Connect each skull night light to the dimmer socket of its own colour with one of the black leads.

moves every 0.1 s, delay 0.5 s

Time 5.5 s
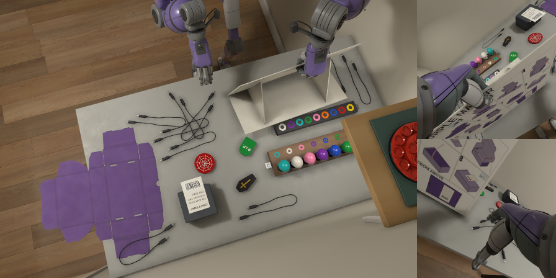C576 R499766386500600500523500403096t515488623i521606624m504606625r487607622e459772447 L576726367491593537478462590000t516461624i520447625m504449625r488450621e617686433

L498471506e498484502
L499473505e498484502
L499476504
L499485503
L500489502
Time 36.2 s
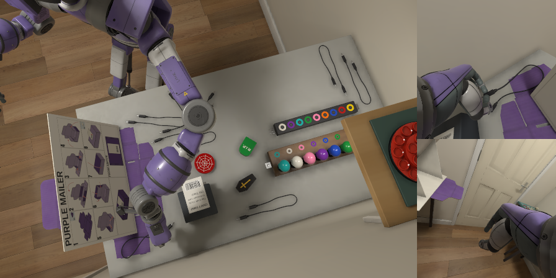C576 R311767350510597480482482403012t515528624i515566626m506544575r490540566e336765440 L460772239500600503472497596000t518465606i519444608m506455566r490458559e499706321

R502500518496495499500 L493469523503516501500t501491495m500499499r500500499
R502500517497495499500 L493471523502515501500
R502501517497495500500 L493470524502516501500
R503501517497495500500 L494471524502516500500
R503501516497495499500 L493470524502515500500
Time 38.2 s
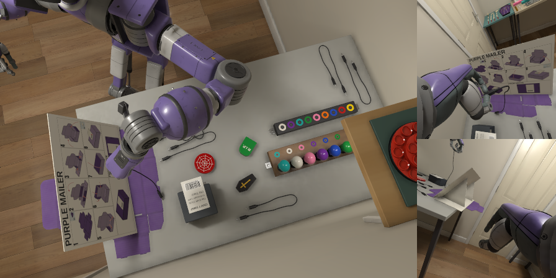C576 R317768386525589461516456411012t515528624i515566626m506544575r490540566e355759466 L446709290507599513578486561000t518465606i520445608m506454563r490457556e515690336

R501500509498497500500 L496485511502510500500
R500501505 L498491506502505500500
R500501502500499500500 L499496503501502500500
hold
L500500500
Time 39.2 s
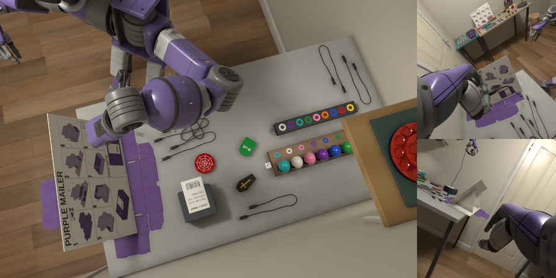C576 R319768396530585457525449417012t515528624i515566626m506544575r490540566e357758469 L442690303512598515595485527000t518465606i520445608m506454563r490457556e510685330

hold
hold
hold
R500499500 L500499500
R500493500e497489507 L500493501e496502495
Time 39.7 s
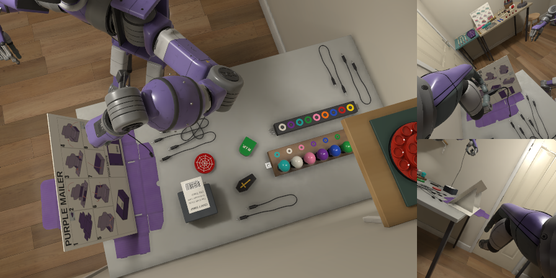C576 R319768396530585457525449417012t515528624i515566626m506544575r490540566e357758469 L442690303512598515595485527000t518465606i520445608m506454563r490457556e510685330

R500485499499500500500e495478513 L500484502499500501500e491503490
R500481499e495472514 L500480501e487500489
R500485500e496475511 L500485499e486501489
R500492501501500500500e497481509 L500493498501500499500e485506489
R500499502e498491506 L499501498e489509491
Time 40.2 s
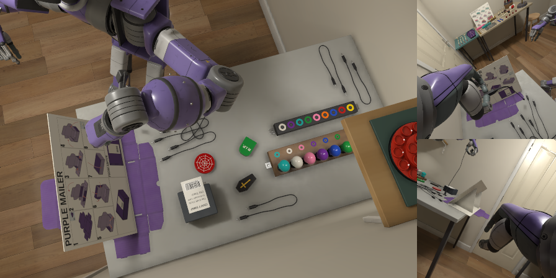C576 R319768396530585457525449417012t515528624i515566626m506544575r490540566e356756470 L442690303512598515595485527000t518465606i520445608m506454563r490457556e509685329

hold
hold
hold
hold
hold
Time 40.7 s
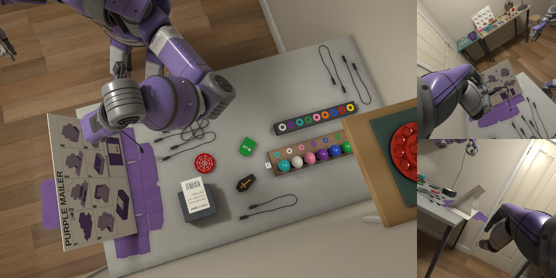C576 R319760396530585457525449417012t515528624i515566626m506544575r490540566e354745475 L442683303511598515595485527000t518465606i520445608m506454563r490457556e502687324

hold
hold
hold
B500501501
B498504505
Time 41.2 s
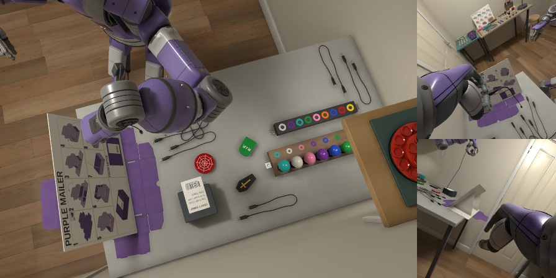C576 R319761396530585457525449417012t515528624i515566626m506544575r490540566e354746475 L442683303511598515595485527000t518465606i520445608m506454563r490457556e502687324

B495510512
B492516521
B489522528
B486527534
R501500500 B484531539
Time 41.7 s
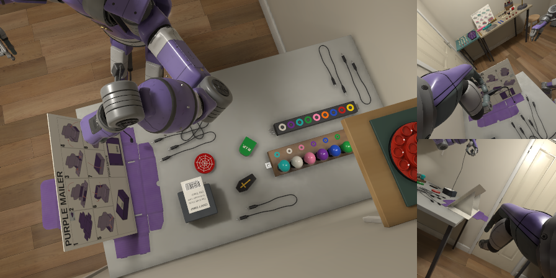C576 R319761396531585457525449417012t515528624i515566626m506544575r490540566e355746475 L442683303512598515595485528000t518465606i520445608m506454563r490457556e503687324

B483533542
B482535544
B483535543
B483534543
B484532541
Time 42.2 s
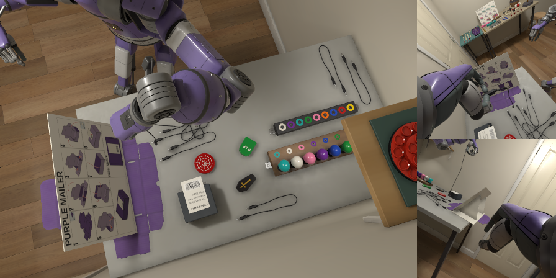C576 R334761387535585460533449420012t515528624i515566626m506544575r490540566e362746469 L465683307510598516592485536000t518465606i520445608m506454563r490457556e526687335

B485528536
B488523530
B491519524
B494513516
L499500499 B497507508
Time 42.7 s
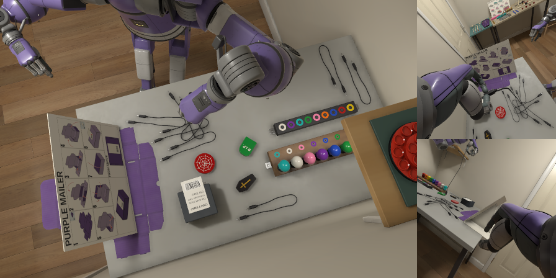C576 R361761376540585466545450427012t515528624i515566626m506544575r490540566e375746462 L503683318507598517585485551000t518465606i520445608m506454563r490457556e559687355

B499503504
Lt502491495 B499505507
B499511514
B498518521
B497525527
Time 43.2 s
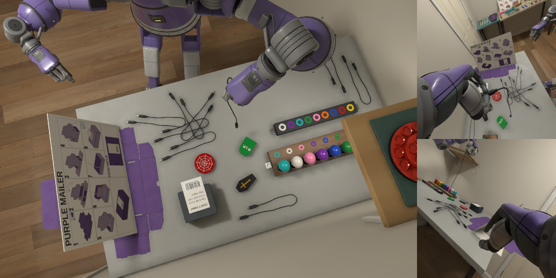C576 R377760372543585470552450431012t515528624i515566626m506544575r490540566e382746459 L523683328505598518580485558000t518465606i520445608m506454563r490457556e573687367

B496529533
B496532536
B496534539
B496535541
B495536543
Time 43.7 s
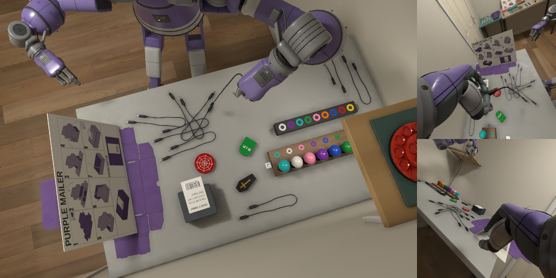C576 R384761368545585472555449434012t515528624i515566626m506544575r490540566e387746455 L533683331505598518577485562000t519465606i520445608m506454563r490457556e583687375

B495535541
B495533538
B496531536
B497526531
B498522526
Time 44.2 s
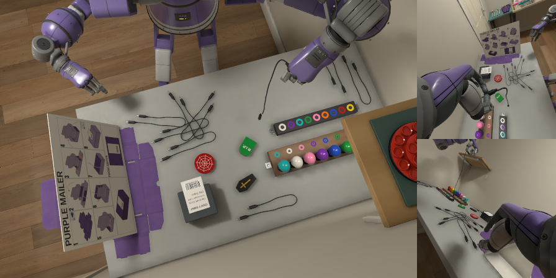C576 R411761360548585479564449442012t515528624i515566626m506544575r490540566e402746446 L564683344502598518567485572000t519465606i520445608m506454563r490457556e608687395

B498517520
B499511513
B499505506
hold
hold
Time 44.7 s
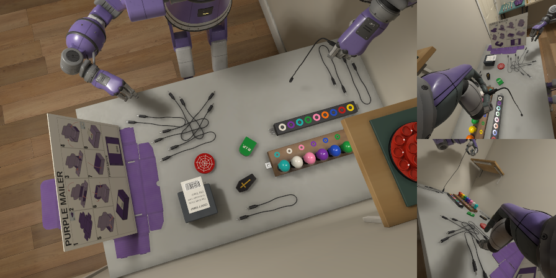C576 R437761356550585486571450451012t515528624i515566626m506544575r490540566e415746440 L590683360500598518557485581000t519465606i520445608m506454563r490457556e626687415

hold
hold
hold
hold
hold
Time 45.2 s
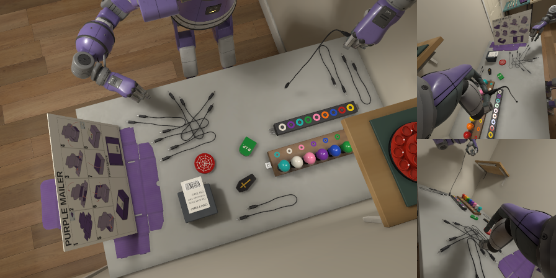C576 R443761355551585487573449453012t515528624i515566626m506544575r490540566e418746439 L596683365499598519554485582000t519465606i520445608m506454563r490457556e629687419

hold
hold
hold
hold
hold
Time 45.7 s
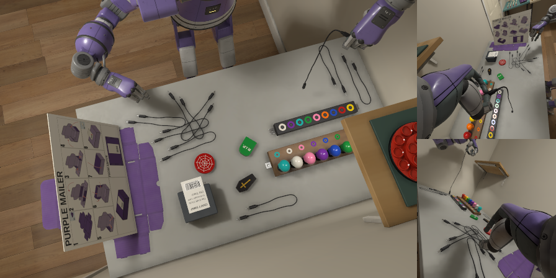C576 R443761355551585487573449453012t515528624i515566626m506544575r490540566e418746439 L596683365499598519555485582000t519465606i520445608m506454563r490457556e629687419

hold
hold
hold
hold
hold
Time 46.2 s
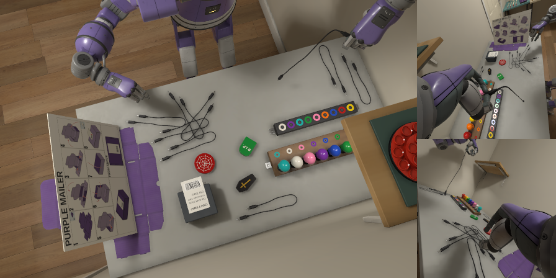C576 R443761355551585487573449453012t515528624i515566626m506544575r490540566e418746439 L596683365499598519555485582000t519465606i520445608m506454563r490457556e629687419

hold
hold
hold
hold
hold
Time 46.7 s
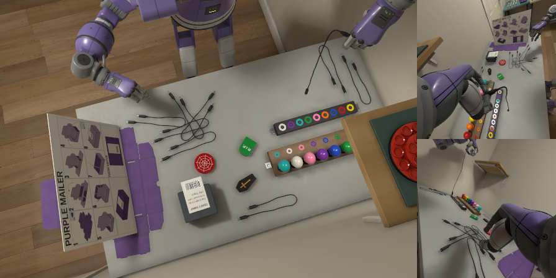C576 R443761355551585487573449453012t515528624i515566626m506544575r490540566e418746439 L596683365499598519555485582000t519465606i520445608m506454563r490457556e629687419

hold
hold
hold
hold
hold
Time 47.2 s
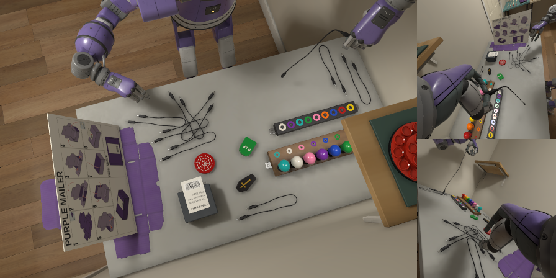C576 R443761355551585487573449453012t515528624i515566626m506544575r490540566e418746439 L596683365499598519555485582000t519465606i520445608m506454563r490457556e629687419

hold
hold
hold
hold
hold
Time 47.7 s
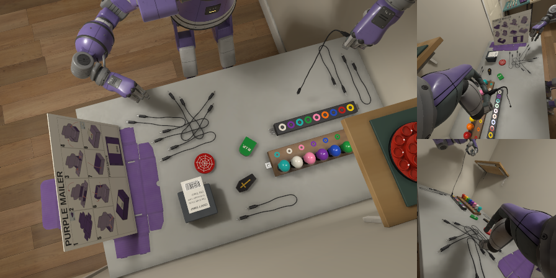C576 R443761355551585487573449453012t515528624i515566626m506544575r490540566e418746439 L596683365499598519555485582000t519465606i520445608m506454563r490457556e629687419

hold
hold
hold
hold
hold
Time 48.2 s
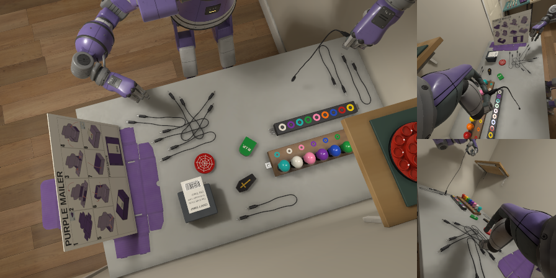C576 R443761355551585487573449453012t515528624i515566626m506544575r490540566e418746439 L596683365499598519555485582000t519465606i520445608m506454563r490457556e629687419

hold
L497503500500501500500
L492507499499502501500e501499506
R499499501 L486514498499504502500e502500511
L480520498498505502500
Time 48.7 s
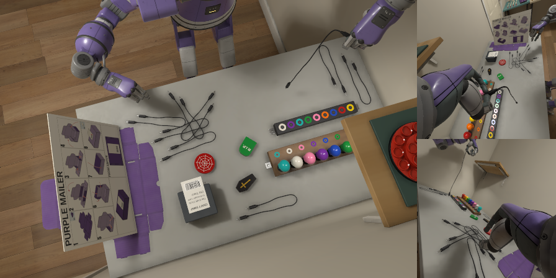C576 R443761355551585487573449453012t515528624i515566626m506544575r490540566e418746439 L596683365499598519555485582000t519465606i520445608m506454563r490457556e629687419

R499498502 L475526498498507503500
R499498502 L472529497498508503500
R499498502 L471530496498508504500
R499499502 L470530496497507504500
R499499502 L470530496497507503500
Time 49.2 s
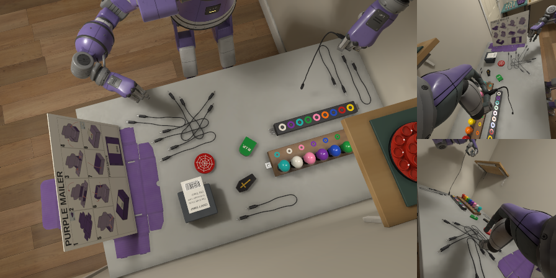C576 R443760356551585487573449453012t515528624i515566626m506544575r490540566e418746439 L592688364499598518558487580000t519465606i520445608m506454563r490457556e629688422

R498498502 L471529496498508503500
L470530496498508504500
R499498501500499500500 L470530496498507504500
R499498502 L471530497497507503500
R499498502 L471530497497507503500
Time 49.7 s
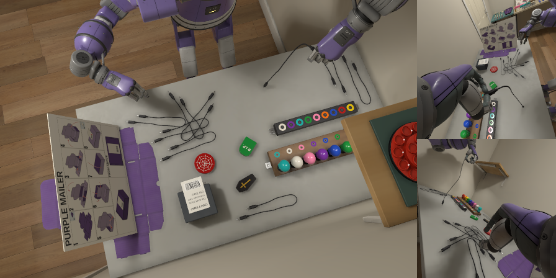C576 R442759357551585487573449453012t515528624i515566626m506544575r490540566e418745440 L576703362495599514569493572000t519465606i520445608m506454563r490457556e629695423

R499498502 L470530496497508503500
R499498502 L471529496498508503500
R499499502 L470530496498507503500
R499499501 L470531496497507503500
R499498501 L471530496497507503500
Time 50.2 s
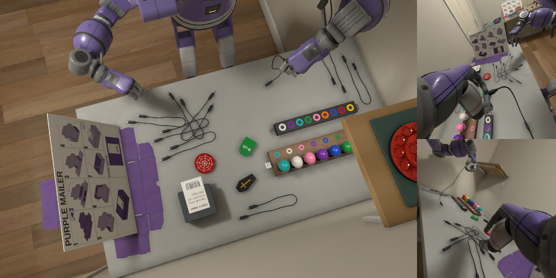C576 R441758357551585487573449454012t515528624i515566626m506544575r490540566e417744440 L560719360492599511579500561000t519465606i520445608m506454563r490457556e627704419

R498498502 L471530497498508503500
R498498502 L471529497498508503500
L471529496497507503500
R499498502 L471530496497507504500
R499498502 L471530496497508504500
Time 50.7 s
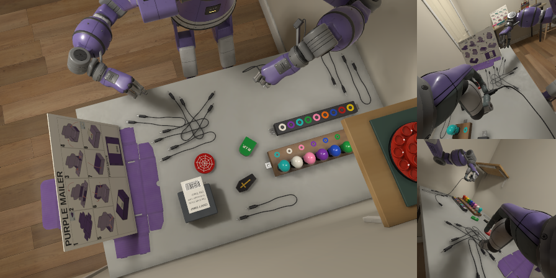C576 R441758358551585487573449454012t515528624i515566626m506544575r490540566e417744441 L544736358488599508587507550000t519465606i520445608m506454563r490457556e621717412

R499498502 L474527497497507503500
L478523497498506502500
L485515498499504501500
R500500501 L491509499499502501500
L496504499499501501500
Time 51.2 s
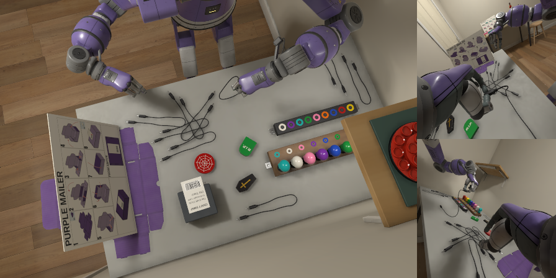C576 R440757359551585487573449454012t515528624i515566626m506544575r490540566e417744441 L528751356483598506592514537000t519465606i520445608m506454563r490457556e612729407

R500500501499499500500
R500500500
R500500499500500500500
hold
hold
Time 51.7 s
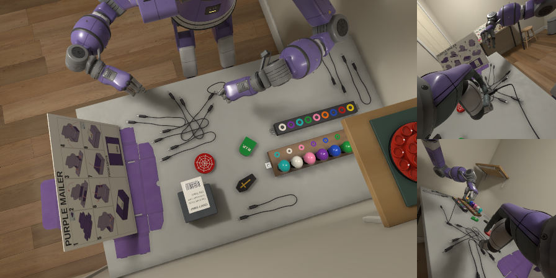C576 R440756360551585487573449454012t515528624i515566626m506544575r490540566e417743442 L519760355480598505594518528000t519465606i520445608m506454563r490457556e606734405

hold
B497497504
B487491514
B475482528
R497500503 B467475538
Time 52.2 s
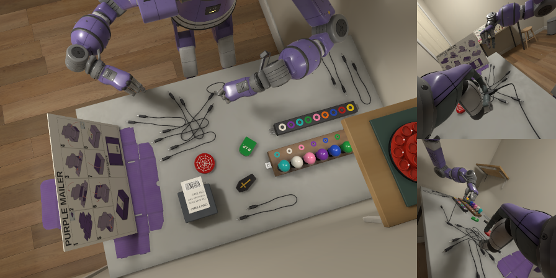C576 R440756360551585487573449455012t515528624i515566626m506544575r490540566e417743442 L519761355480598505594518528000t519465606i520445608m506454563r490457556e606734405

B466474540
B470478534
B482487521
hold
hold
hold
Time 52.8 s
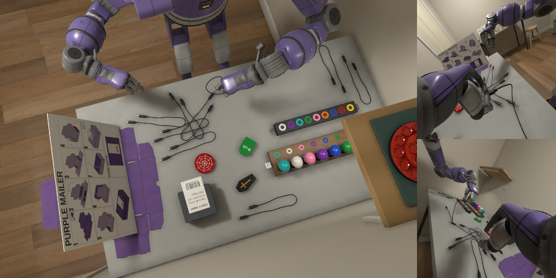C576 R436756363552585492577449461012t515528624i515566626m506544575r490540566e404743442 L515760365479598503591518536000t519465606i520445608m506454563r490457556e596734425

hold
hold
hold
L501500500
hold
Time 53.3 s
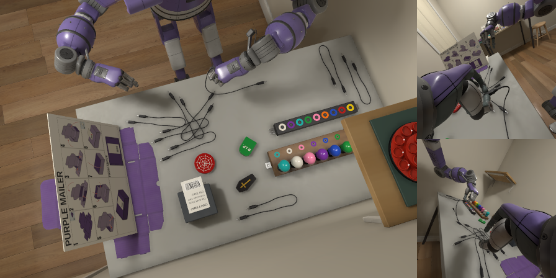C576 R434756364552585494579449465012t515528624i515566626m506544575r490540566e399743442 L513761370479598502589518541000t519465606i520445608m506454563r490457556e592734431

hold
hold
hold
hold
hold
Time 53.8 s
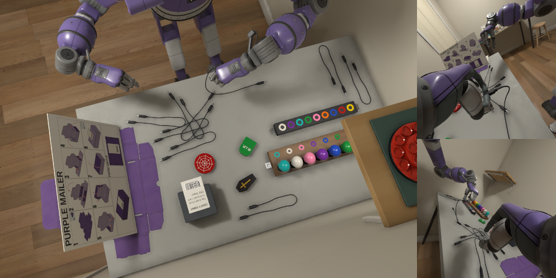C576 R434756364552585494579449465012t515528624i515566626m506544575r490540566e399743442 L513761370479598502589518541000t519465606i520445608m506454563r490457556e592734431

R506499499498499500500 L500500498501498503500
R514498498497497500500 L499499496502495506500
R527497496494494501500 L496499493503490511500
R539494494491491502500 L493498490504486516500
R548492493489489502500 L492499488505484520500
R554490492488489501500 L493499487506482522500
R557488492488489501500 L496500486506482522500
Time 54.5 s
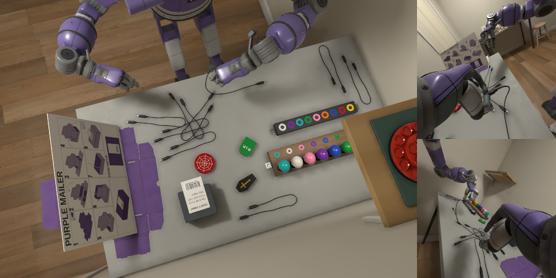C576 R435756364552585493579449467012t515528624i515566626m506544575r490540566e400744441 L512761370477597502588520543000t519465606i520445608m506454563r490457556e592735433

R557488492488489501500 L499501486505482521500
R558488491488488501500e512514458 L503503485505482521500
R558488491488488501500e516514453 L507504486506482522500
R557489491488489501500e519511452 L512505485506482522500
R558490491488489501500e524510451 L515507485506481522500
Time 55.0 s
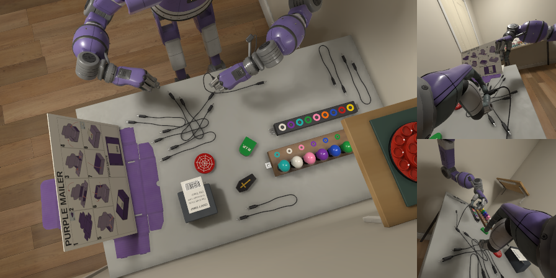C576 R458752360551585488585447491012t515528624i515566626m506544575r490540566e402750430 L508759364446584500563540567000t519465606i520445608m506454563r490457556e588742441

R555493491488489501500e529508453 L519508485506481523500
R551497491488489501500e532506459 L522509485506480523500
R545502492490490501500 L522509486506481521500
R536506492493493500500 L519507488505484518500
R523510493496496500500 L511505492503490512500
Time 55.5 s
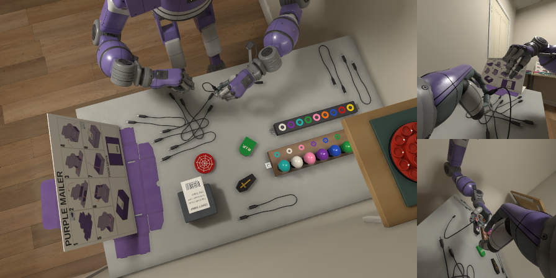C576 R489746355552583481585451520012t515528624i515566626m506544575r490540566e411756405 L510760356419557486519548586000t519465606i520445608m506454563r490457556e580750452

R513511495 L504502497501496505500
R506507498
hold
R500501500
hold
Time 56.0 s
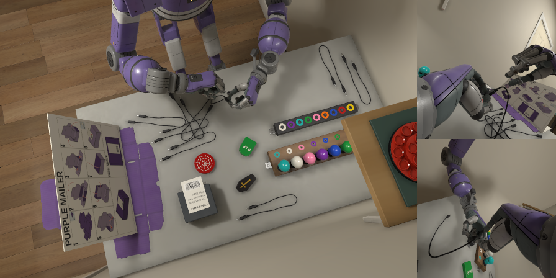C576 R513747350554580475581458542012t515528624i515566626m506544575r490540566e424758390 L520763348411528463474537589000t519465606i520445608m506454563r490457556e567758460

hold
hold
hold
hold
hold
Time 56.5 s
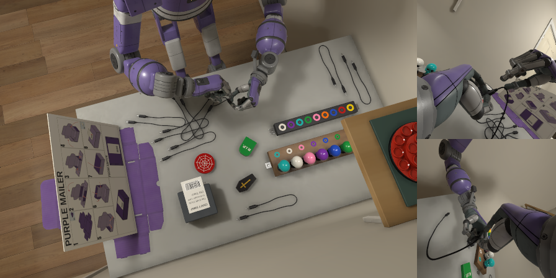C576 R515749349554580475581459543012t515528624i515566626m506544575r490540566e426758390 L521763347412526461472536589000t519465606i520445608m506454563r490457556e566758460

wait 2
R501502500500502499500
R502504499501503499500
R505508498503506498500
R507513497505508497500
R508516499505509497500
R507515501503508498500
R505512503502505499500
R504509504
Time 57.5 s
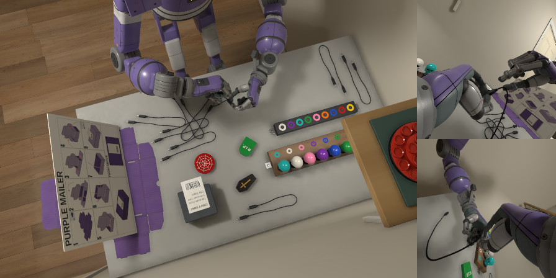C576 R516751349554580474582457538012t515528624i515566626m506544575r490540566e426759393 L521763347412526461472536589000t519465606i520445608m506454563r490457556e566758460

hold
hold
hold
hold
hold
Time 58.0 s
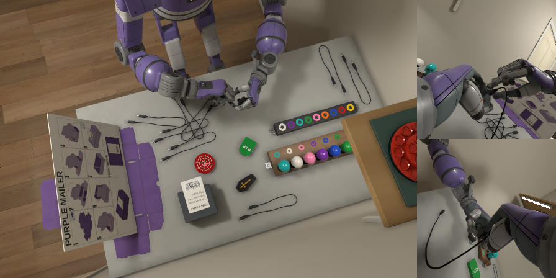C576 R519758349554580473584452526012t515528624i515566626m506544575r490540566e428762401 L521763347412526461472536589000t519465606i520445608m506454563r490457556e567758460

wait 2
Rt500505500i500495500
hold
Ri500494500
Rt500504500i501494500
Rt500504500i501494500
hold
Rt500504500i500499499
Rt500502500
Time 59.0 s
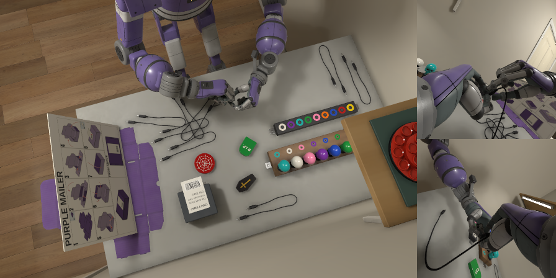C576 R519758350554580473584452526006t515532624i515562626m506543575r490540566e428762401 L521763347412526461472536589000t519465606i520445608m506454563r490457556e566758460

Rt500506498i501491497m500500499r500500499 L500500500
Rt501511496i503484495m500500497r500500497
Rt501516494i503479493
Rm500500497r500500497
Rm500500497r500500497
